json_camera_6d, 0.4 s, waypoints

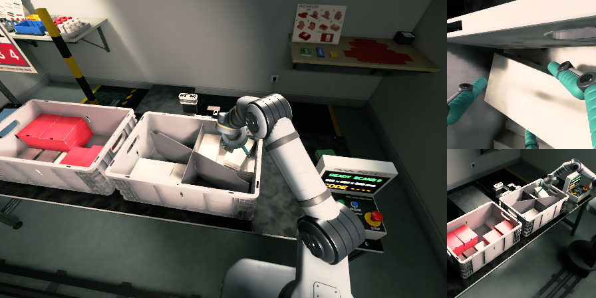R 88 -12 978, 25 26 93, 54 77 -35, 105. Base. Head 10 49. Camera 871, 0 -66 -75
{"arm": {"position": [0.088, -0.012, 0.978], "rotation": [0.807, -0.588, -0.052, 0.536, 0.767, -0.352], "gripper": 0.105}, "base": [0.000, 0.000, 0.000], "head": [0.175, 0.848]}

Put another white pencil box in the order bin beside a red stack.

{"arm": {"position": [0.069, -0.103, 0.872], "rotation": [0.804, -0.593, -0.043, 0.545, 0.764, -0.345], "gripper": 0.088}, "base": [0.000, 0.000, 0.000], "head": [0.175, 0.848]}
